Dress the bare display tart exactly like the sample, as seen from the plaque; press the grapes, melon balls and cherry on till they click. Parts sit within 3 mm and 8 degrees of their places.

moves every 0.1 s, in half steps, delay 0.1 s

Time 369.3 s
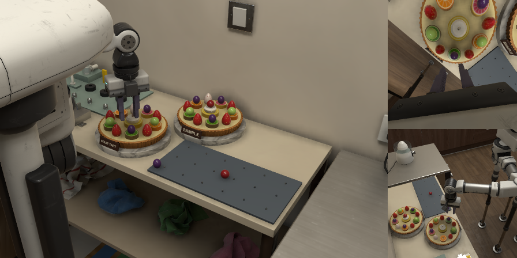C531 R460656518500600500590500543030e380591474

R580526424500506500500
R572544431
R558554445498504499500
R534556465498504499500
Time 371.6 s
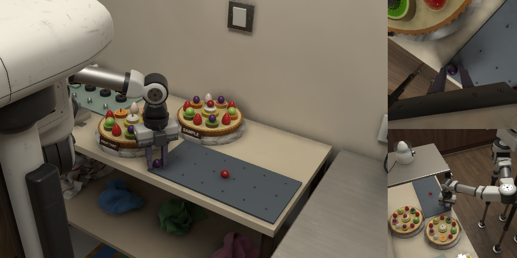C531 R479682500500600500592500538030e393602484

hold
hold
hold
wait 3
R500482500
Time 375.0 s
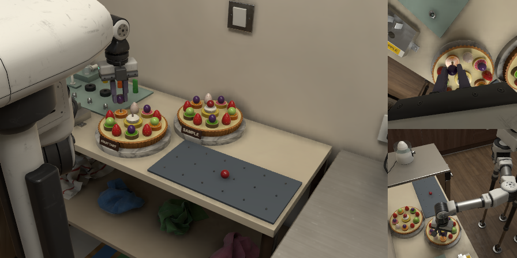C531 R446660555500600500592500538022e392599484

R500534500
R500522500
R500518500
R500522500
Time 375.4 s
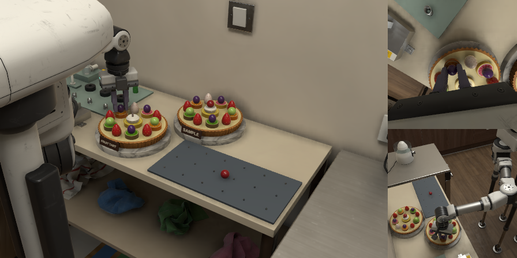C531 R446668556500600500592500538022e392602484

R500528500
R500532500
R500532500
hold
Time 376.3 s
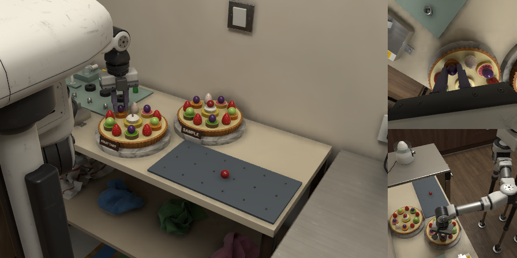C531 R447669555501600500592499538022e392602484

hold
R500500500
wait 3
R500500500500500500510
R500500500500500500507
hold
hold
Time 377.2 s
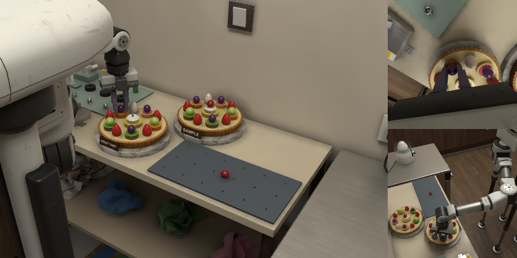C531 R447669555501600500592499538022e392602484

hold
hold
R500492500
R500476500
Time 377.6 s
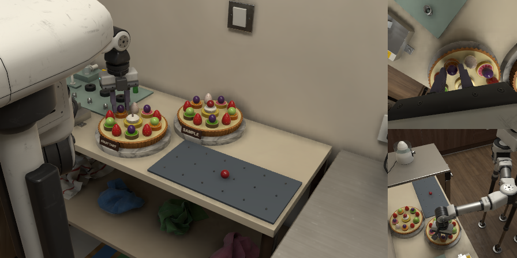C531 R447669555501600500592499538029e392602484

R501458498499500502500
R505444496
R520440485500500500503
R546452461
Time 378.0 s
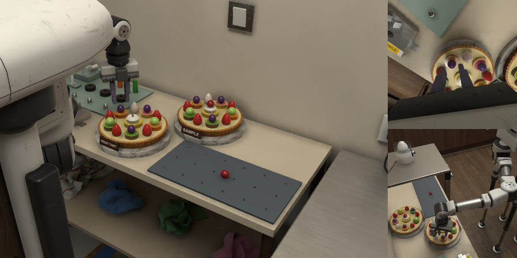C531 R447659555500600500592500538029e393598484

R568468440
R582484430
R586492428
R587496427
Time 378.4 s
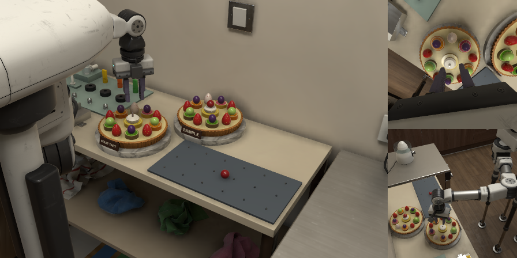C531 R462654543500600500592500538032e393593483

R586498426
R585500427
R585502427
R586504428
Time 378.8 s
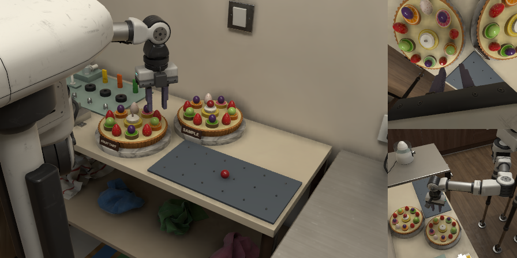C531 R480653528500600500592500538032e399591486

R586506428
R585508427
R585510427
R585512427
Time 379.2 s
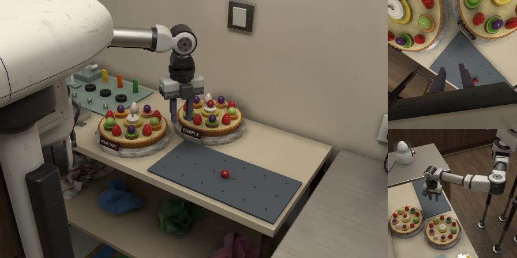C531 R495654516500600500592500538032e409590490

R585516427
R583522429
R581530432
R575542438
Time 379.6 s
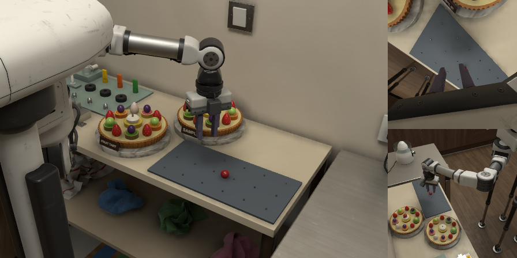C531 R515658499500600500592500538032e424590493

R561550447
R538550466
R519542484
R505528496
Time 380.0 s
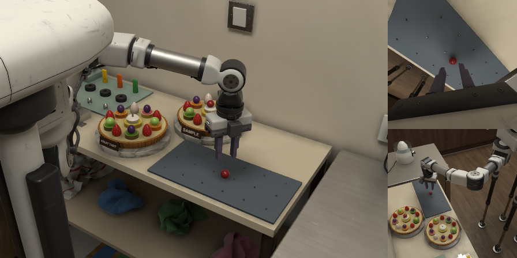C531 R526668490500600500592500538032e437595495

R500516500
hold
hold
hold
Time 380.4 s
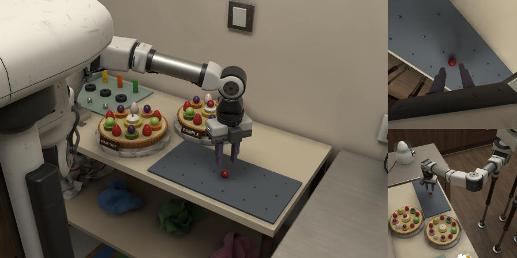C531 R526671490500600500592500538032e438597495

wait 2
R500514500
R499532502
R499546502
R500546500
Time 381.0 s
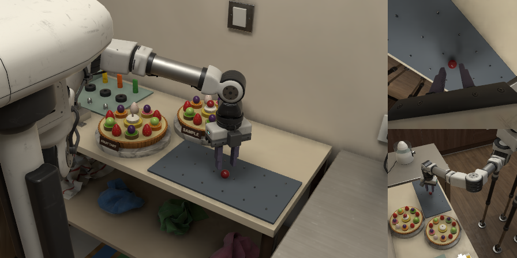C531 R526674490500600500592500538032e438598495

R501534498
R500520500
R500508500
hold
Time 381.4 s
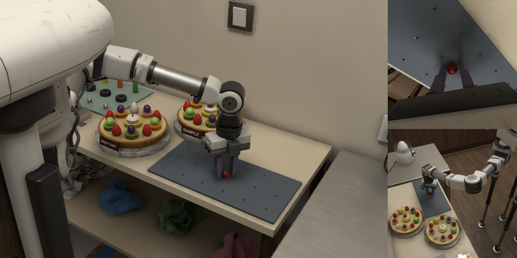C531 R526681490500600500592500538032e439602496

hold
R500500500500500500478
hold
hold
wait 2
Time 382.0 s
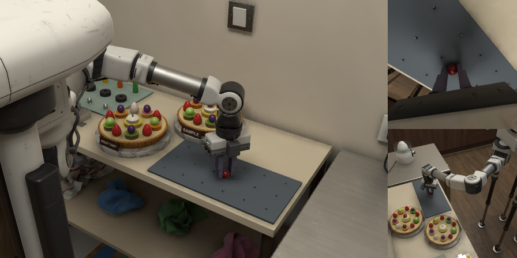C531 R526682491500600500592500538023e438602496

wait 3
R500484500
R497462501
R488434511
R472416522
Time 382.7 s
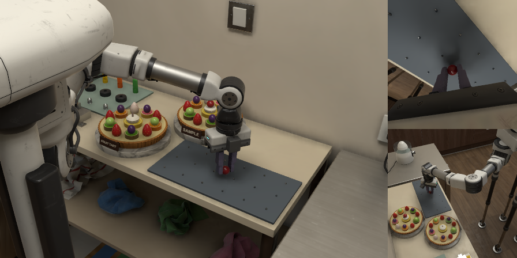C531 R526678490500600500592500538023e438600495

R451416539
R436428550
R425446560
R419460563
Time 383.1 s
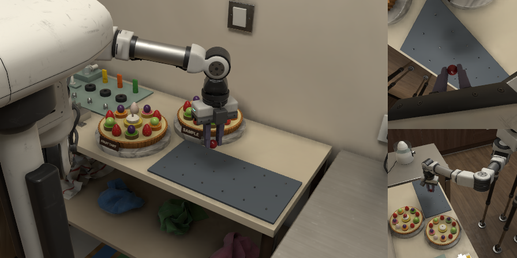C531 R517662497501600500592499538023e427592494

R416470568
R413478569
R413484569
R413490569
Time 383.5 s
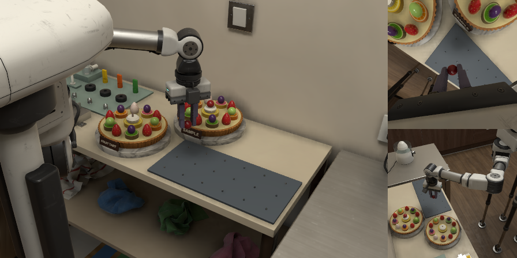C531 R497655512500600500593500538023e412589490

R411494569
R411498569
R411500569
R413502569
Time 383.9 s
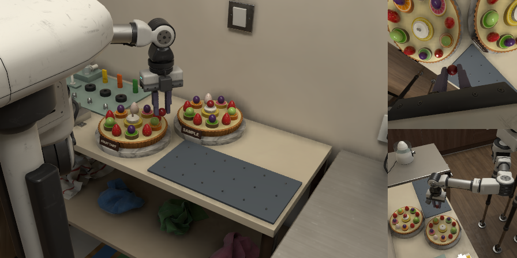C531 R479653526500600500592500538023e400590486

R414504567
R419508563
R437514549
R458518532
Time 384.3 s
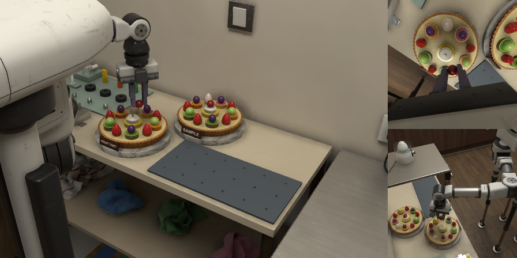C531 R463654538501600499592500538023e392592482

R481518516
R494514505
hold
hold
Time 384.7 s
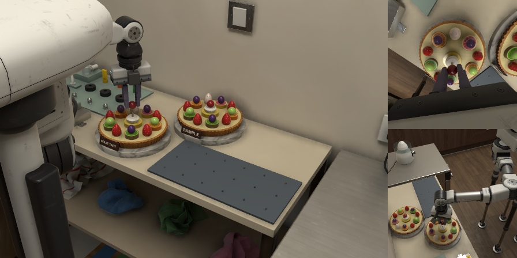C531 R458658542500600500592500538023e391594482

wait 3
R500514500
R500526500
R500532500
R500528500
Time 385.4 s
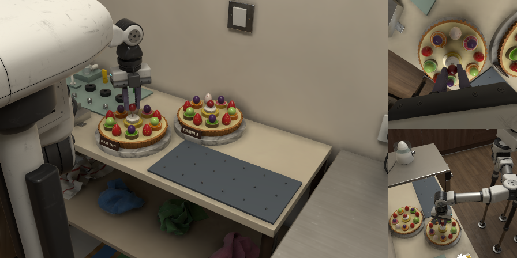C531 R458660542500600500592500538023e391595482

R500522500
R500516500
R500514500
R500520500
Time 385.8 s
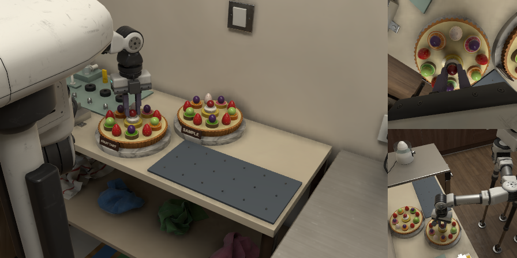C531 R458665542500600500592500538023e391597483

R500526500
R500530500
R501530498
hold
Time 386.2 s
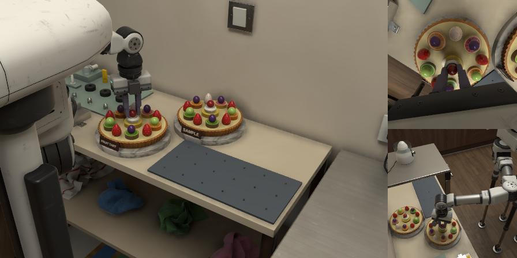C531 R458665542500600501592499538023e391598483

hold
R500514500
R500500500
R501498498
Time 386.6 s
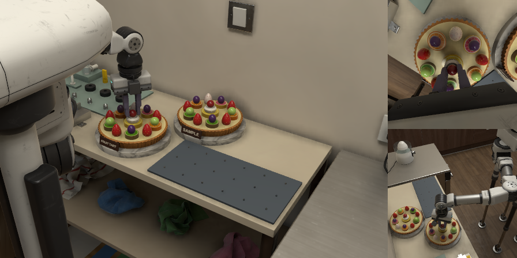C531 R458665542500600500592500538023e391598483

R501496498
hold
hold
R500500500500500500500
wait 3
R500500500500500500510
R500500500500500500508
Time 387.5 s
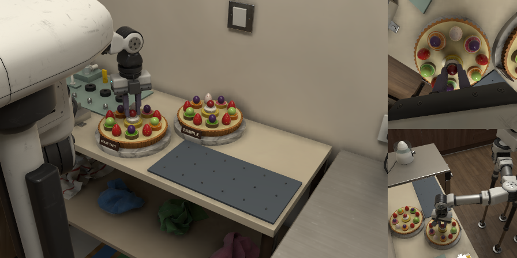C531 R458665542500600500592500538023e390598482

hold
hold
R500494500
R500478500
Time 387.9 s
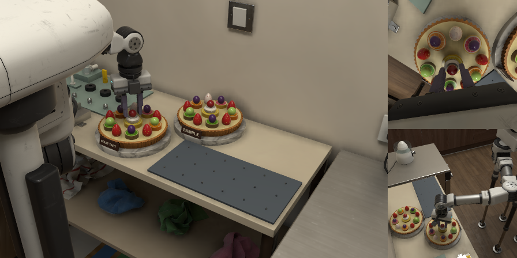C531 R458665542500600500592500538033e391598482

R500456500500500500539
R498428499
R493410493
R488402482
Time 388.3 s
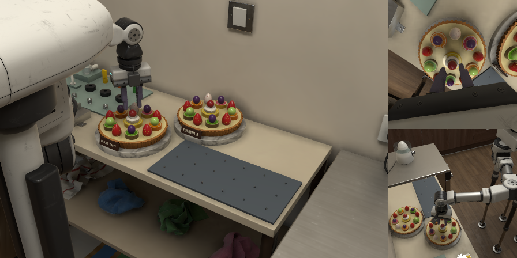C531 R458656542500600500592500538035e391593482

R478408468
R467424453
R462446447
R468470451
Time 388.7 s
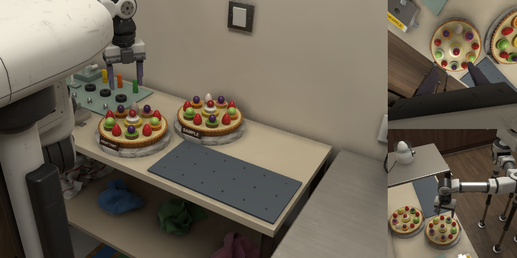C531 R455639537501600500592499538070e386584476

R478486465
R488494479
R492498490
R496498495
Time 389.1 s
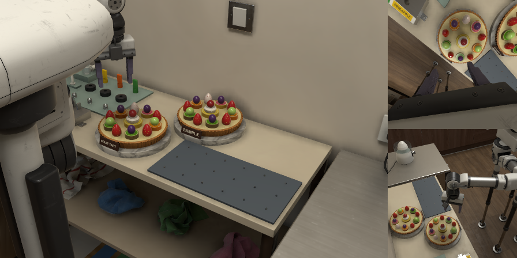C531 R449633528500600500592499538070e379581470

R498500499
hold
hold
hold
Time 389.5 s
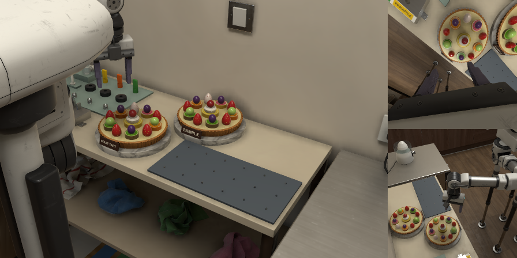C531 R448633527500600500592500538070e379581470

hold
hold
hold
hold
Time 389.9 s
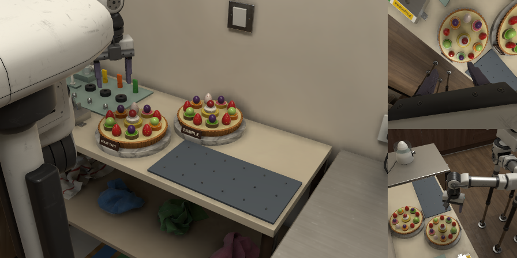C531 R448633527500600500592500538070e379581470

hold
hold
hold
hold
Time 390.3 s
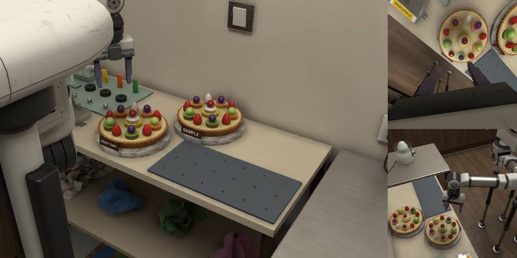C531 R448633527500600500592500538070e379581470

done
